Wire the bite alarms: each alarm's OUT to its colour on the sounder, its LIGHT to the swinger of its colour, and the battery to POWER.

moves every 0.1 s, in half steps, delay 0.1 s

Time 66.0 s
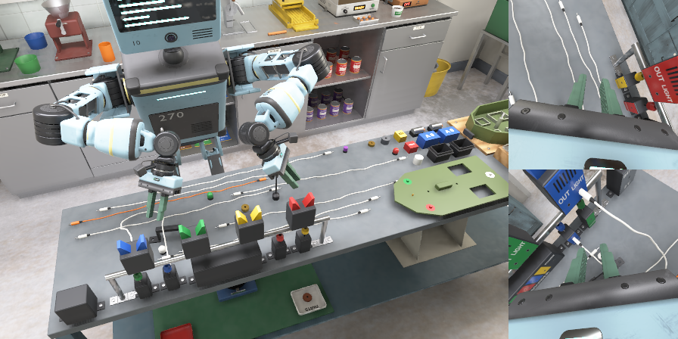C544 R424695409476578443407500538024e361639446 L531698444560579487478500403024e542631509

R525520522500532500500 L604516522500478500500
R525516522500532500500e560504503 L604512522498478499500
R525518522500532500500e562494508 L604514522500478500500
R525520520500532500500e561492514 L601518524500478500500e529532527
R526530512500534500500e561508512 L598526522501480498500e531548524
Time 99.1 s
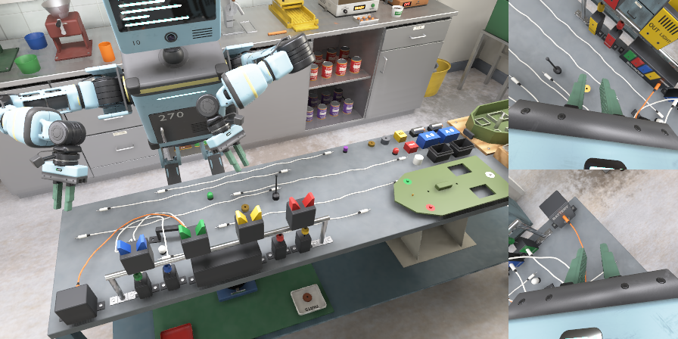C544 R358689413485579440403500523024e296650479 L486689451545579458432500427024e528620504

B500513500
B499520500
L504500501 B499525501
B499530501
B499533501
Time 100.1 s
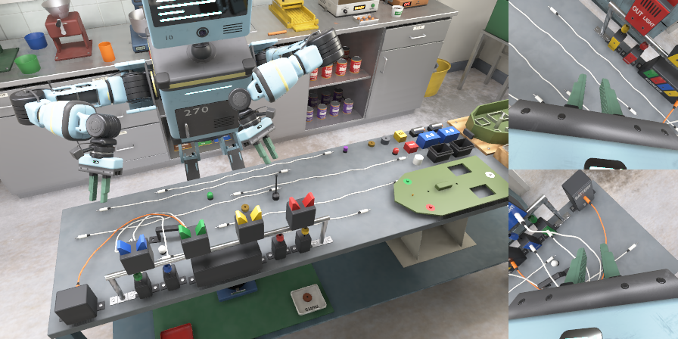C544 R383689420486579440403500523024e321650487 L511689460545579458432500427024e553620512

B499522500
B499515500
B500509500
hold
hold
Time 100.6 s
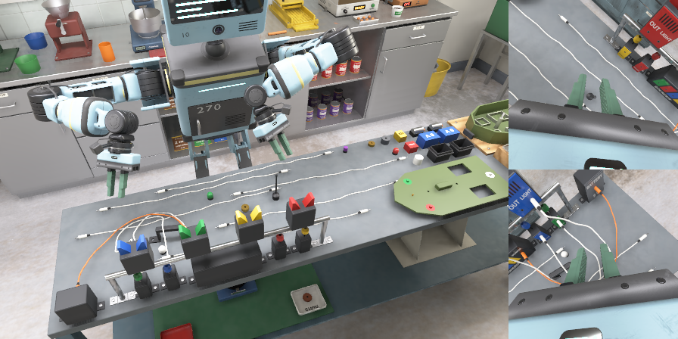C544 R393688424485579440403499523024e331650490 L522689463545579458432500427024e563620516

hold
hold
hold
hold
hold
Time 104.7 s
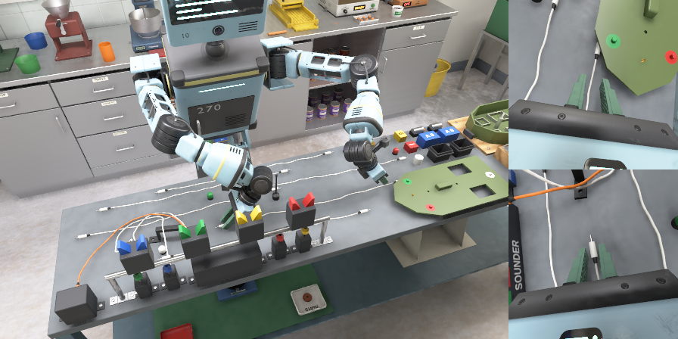C544 R468734432441579483472500596019e433661460 L610728475559579519530500405024e592653533

hold
R498502499
R496502499500500500481
R496502499
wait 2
R498498499
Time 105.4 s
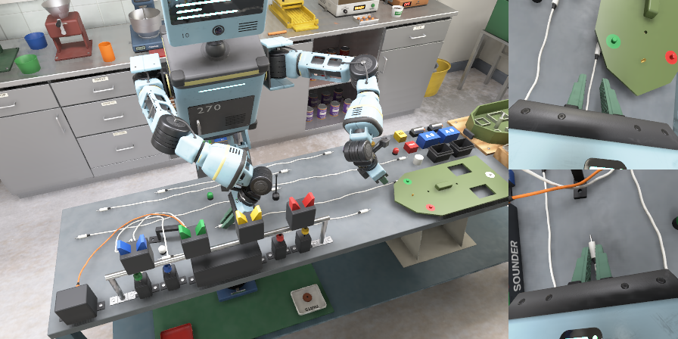C544 R468735432441579483472500596009e432661460 L610728475559579519530500405024e592653533

R492476498
R483450493
R466442490
R448454486
R443474483
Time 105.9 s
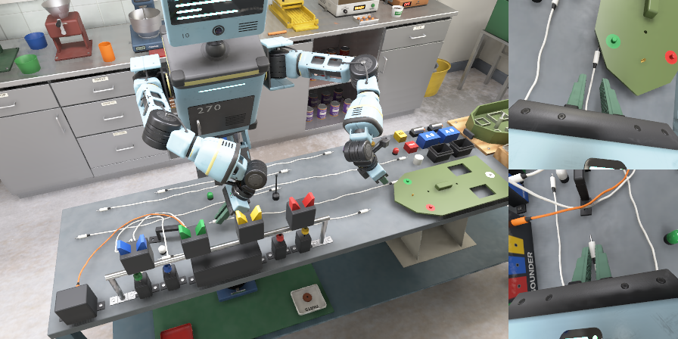C544 R464727431441579483472500596009e427655459 L610728475559579519530500405024e592653533

R452492486
R473500492
R490498497
hold
R500500500
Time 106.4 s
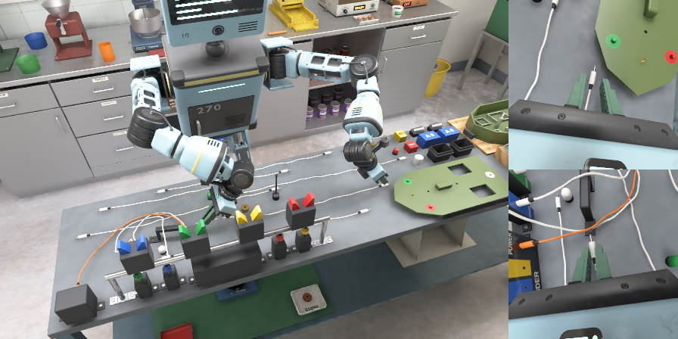C544 R454724428441579483472500596009e418651456 L610728475559579519530500405024e592653533

L500502500500500500495
L508514500500502500500e503514503
L516526503500504500500e509526513
L515530505e507526511
L510526503500502500500
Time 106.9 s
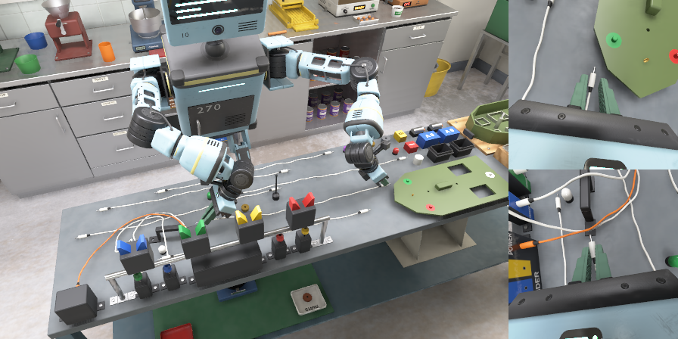C544 R454724428441579483472500596009e418651456 L612732476559579518529500404019e593656534

L502522499
L500520500
L500514500
hold
hold
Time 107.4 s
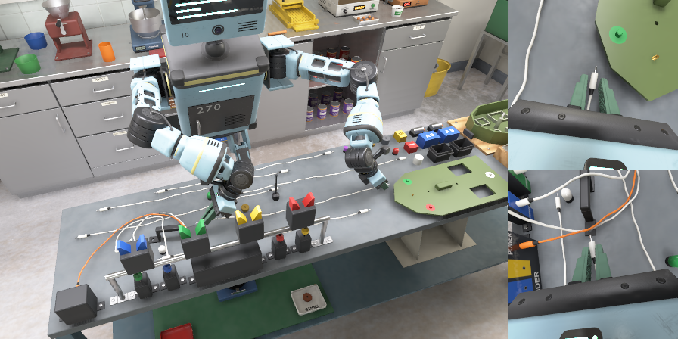C544 R454724428441579483472500596009e418651456 L613737476559578518528500404019e593659534

hold
L500502500498500501481
hold
hold
hold
R502488499500498500500 L501486498500502500500
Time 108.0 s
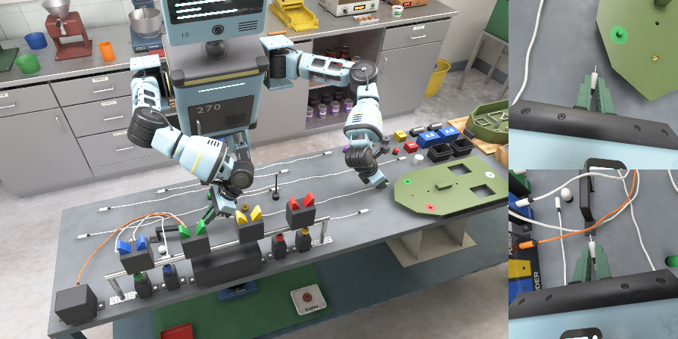C544 R454724428441579483472500596009e418651456 L613737476559579517528500404009e593659534

R502468499500494500500 L501456498500506500500
R502446501500490500500 L499424498500510500500
R501432502502486501500 L496402501500512500500
R504424501500484500500 L496390501500514500500
R504422499500484500500 L496388499501514498500
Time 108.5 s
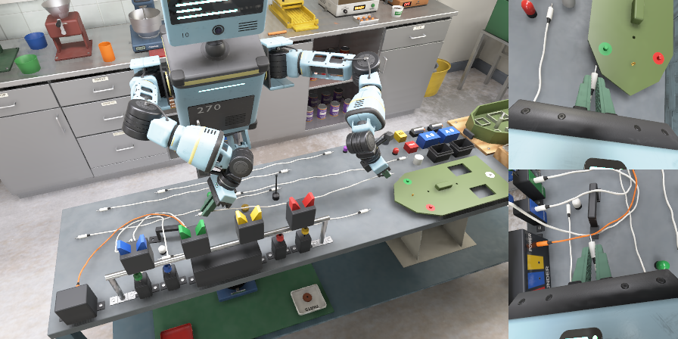C544 R455711428443579478464500593009e416644457 L612719476560579512520499402009e595653539

R496424501500486500500e481448513 L490394499501514498500e503454526
R485424502500484500500e470440516 L477396501502514501500e498454520
R465426504500482500500e456430522 L457402504502516501500e497460516
R444432506502484501500e435434522 L434416503500516500500e493464510
R425442507502486501500e415450520 L417432504500516500500
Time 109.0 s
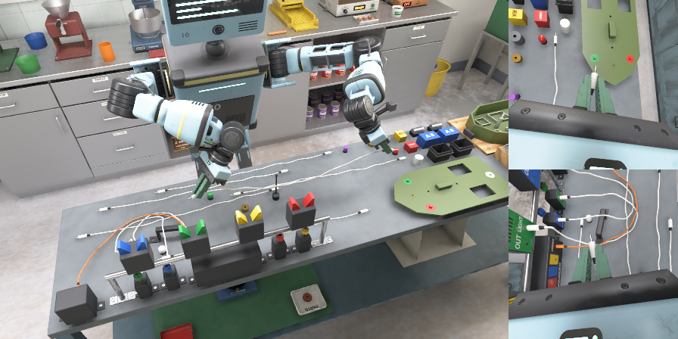C544 R450691429447579469450501587009e408629461 L605692476561579504506500400009e596642546

R414450508500486500500e404462521 L405444503500514500500
R410452508500486500500 L401452504500514500500
R410452509502486501500 L400454506502514501500
R410454509502486501500e393498529 L402454506502514501500
R410456509500486500500 L400456506500514500500
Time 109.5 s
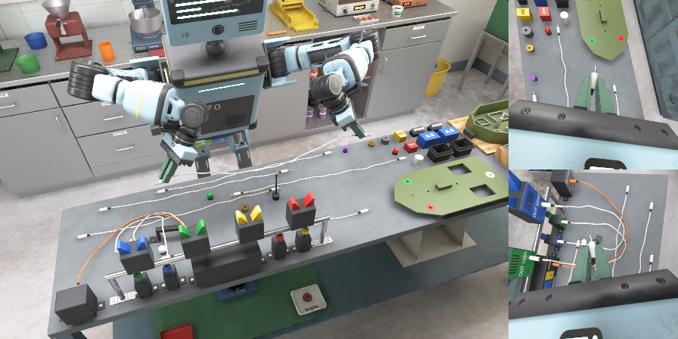C544 R427677431452579462438500579009e382619468 L580677477561579495492500400009e592633543

R412460507500486500500 L396460500500514500500
R417464504499486502500 L392466497502514501500e455460455
R425474500499484502500 L392476491502516501500e442446458
R432482496500484500500 L392484484500516500500e433442459
R442492493500484500500e434542526 L392492478499516502500e431460452
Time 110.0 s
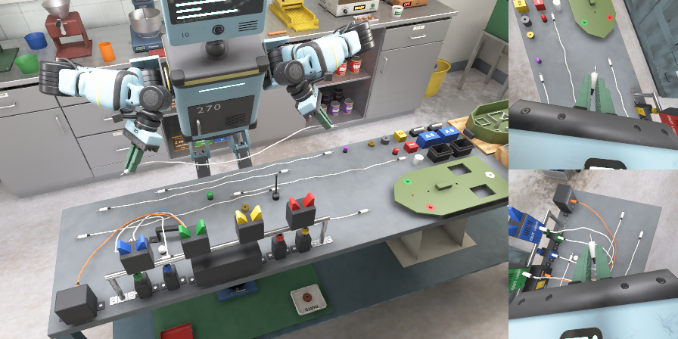C544 R405668432458579455428500569009e356622478 L552668476561578487478500402009e580622533

R449500489500484500500e442552518 L393498474499518502500e433476446
R453506488499484502500e446552519 L393506468500518500500
R458506487500484500500e454546522 L395508467500518500500
R458508487500482500500e455548524 L393510468500518500500
R458506487500482500500e457552525 L392506470499518502500
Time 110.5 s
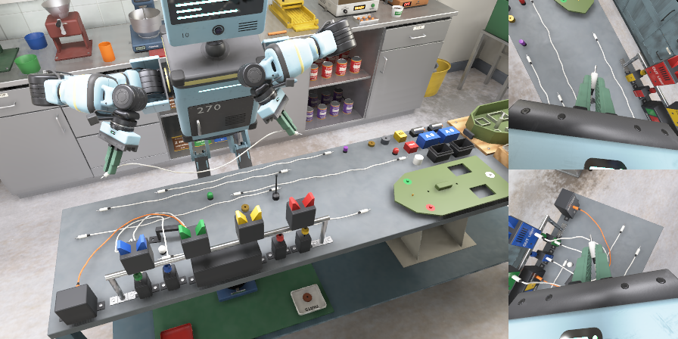C544 R391669429465579450418500557009e340634484 L523669468558579477463500407009e561615518

R460508486500482500500e463548525 L393510468499518502500
R463512483500482500500e467544526 L394514464499520502500
R476514476500478500500 L397520459498522501500
R495518469500474500500 L406530453496526501500
R518524461500468500500 L414542445493532504500
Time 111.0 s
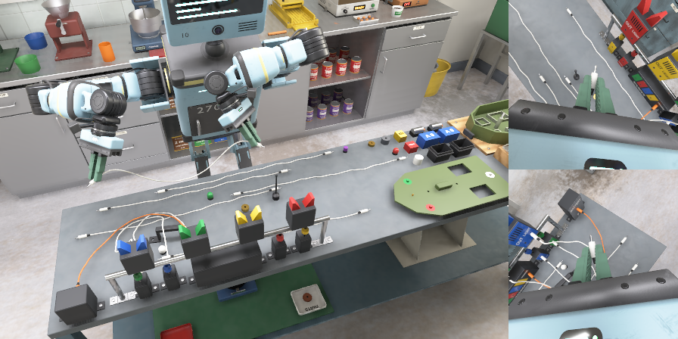C544 R382672424475579444409500541009e331646491 L495672459552579466446499416009e539616506

R539530453500466500500 L430552440492536506500
R557534448498464499500 L444560435491538508500
R570534446498462499500 L457564435491538510500
R574534447500462500500 L464566439491538510500e513552477
R576534448500464500500 L466564438493536510500e513558477
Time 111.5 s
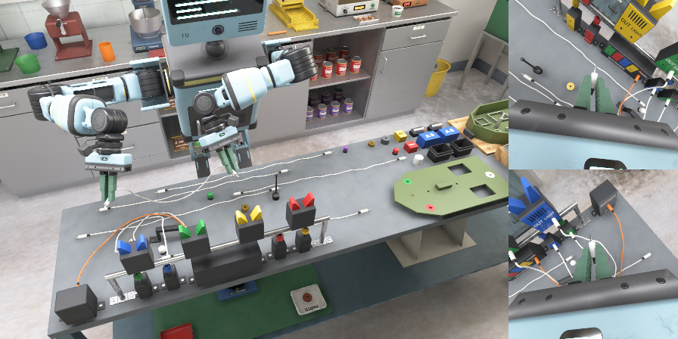C544 R396680411494579439400500509009e334647487 L478687443532578447423490438009e530626499

R574536447500464500500e537492461 L468570434493536510500e513560479
R570538448500466500500e539494461 L471576431493534508500e508560479
R562536454499472498500e519496479 L478578427494530507500e503562482
R549536462501478498500e529506471 L486582427496524507500e497568482
R536532471500484500500e526510476 L495584427499518504500e486570483
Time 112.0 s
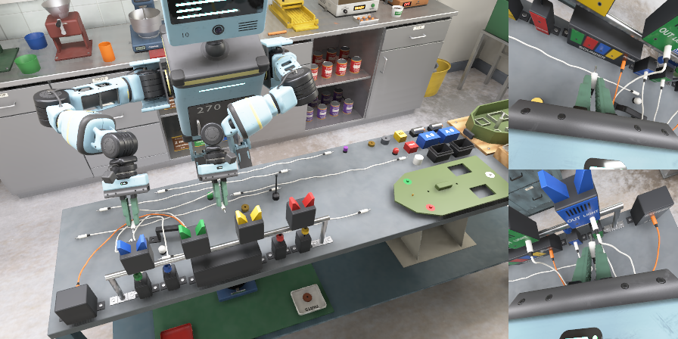C544 R413690397513579439402500480009e343646477 L470707425509577437409481463009e531642493

R525528478500488500500e520508483 L502582430499512502500e481564488
R515526484500492500500 L506574437498508501500
R512518489 L506556452
R508512494500498500500 L505538470500502500500
R503506497 L504516487
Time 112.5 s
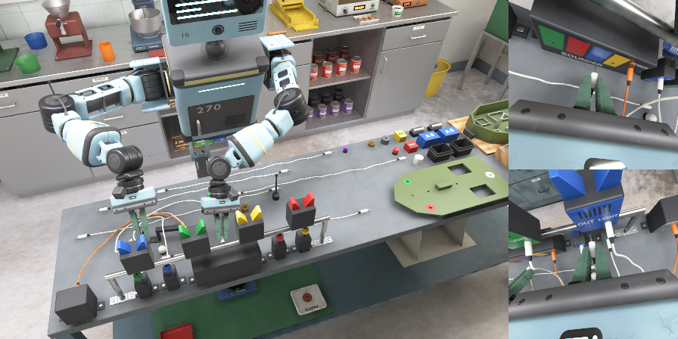C544 R419696392517579441404500472009e348648472 L469726409502577436406479472009e526658490

hold
hold
hold
L504500493
L507500485502500501500
L507500485
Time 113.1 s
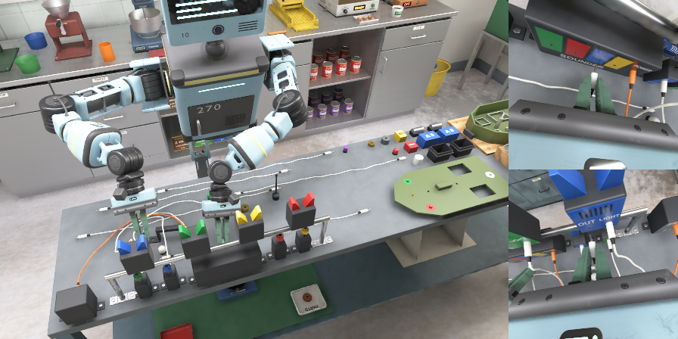C544 R419697392518579441404500471009e348648472 L470727408502577436406479472009e525660490

L506500487
L505500489
L503500490
L504500493
hold
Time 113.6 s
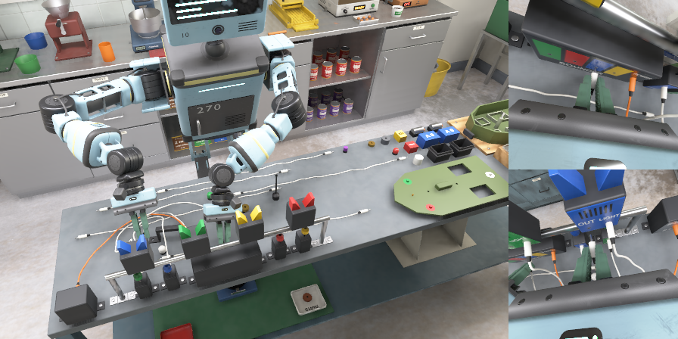C544 R419696392518579441404500471009e348648472 L471727405502578437406479472009e524661490

hold
L505500489
L510498482
L511498478498500499500
L511498478
L514498475
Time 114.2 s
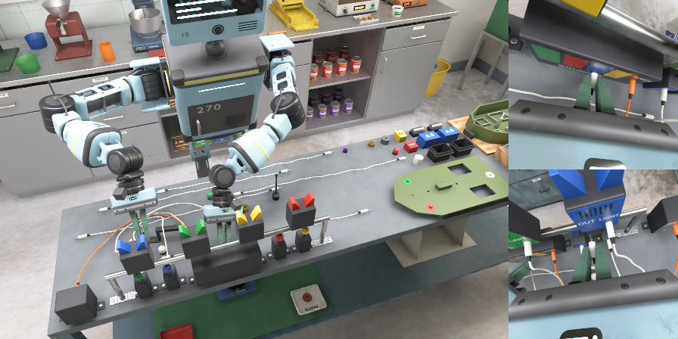C544 R419696392518579441404500471009e348648472 L472727403501578438406479472009e523662490

L517500472
L517500472
hold
L515498479
R501502496
L514498481
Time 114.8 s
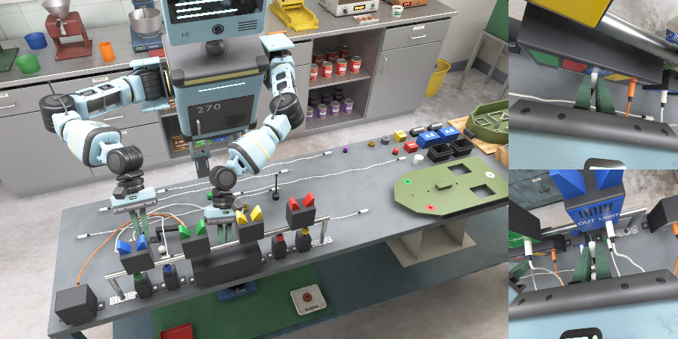C544 R419696393518579441404500471009e348648472 L472727402501579438406479472009e522663490

L507498490
L501500498494498498512
L500500500
hold
hold
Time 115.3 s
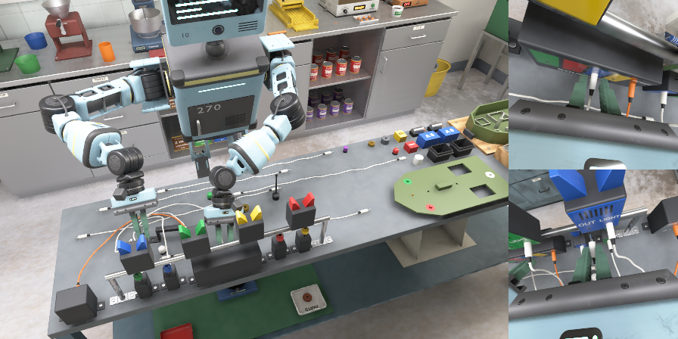C544 R419696392518579441404500471009e348648472 L472727402502578437406479472021e523662489

R500500500 L499496504
R502500492 L499482516
R505500485 L498464535
R507498483 L497446551
R505498485 L496436561
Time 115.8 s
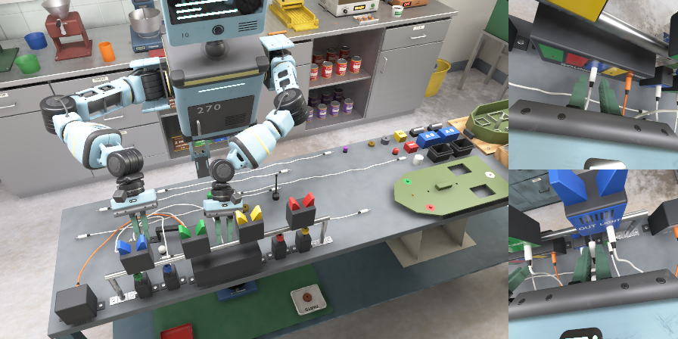C544 R420696390518579441404500471009e350648471 L471722407502577436406479472021e526659490

R503500489 L494432567
R503500489 L495434565
L495438559
L498450549
L498472529
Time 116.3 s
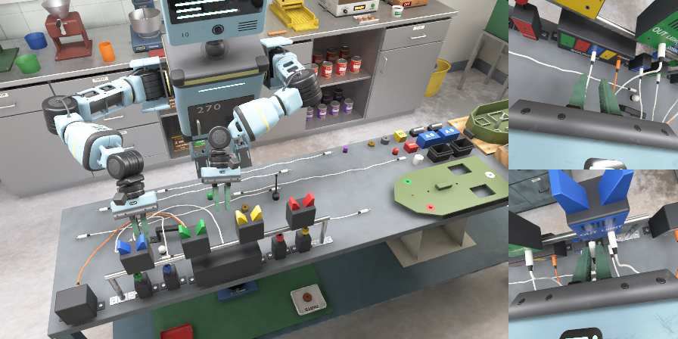C544 R420696388517579442404500471009e352648470 L470705423502577436406479472021e535644493

L500492508
hold
hold
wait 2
R503500489
R505500483
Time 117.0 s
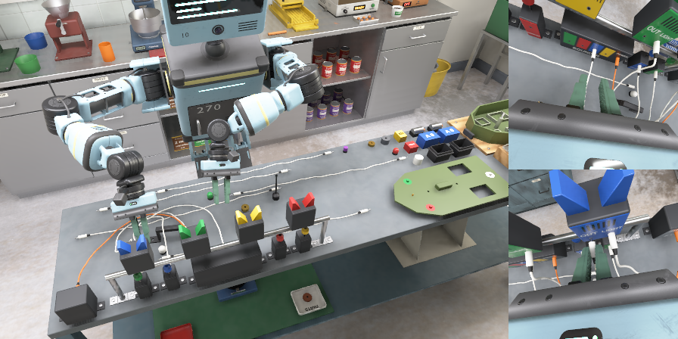C544 R421696388517579441404500471009e352648469 L470702426502577436406479472021e536641494

R506500481
R507500475
R509500471
R509500469
R508500473
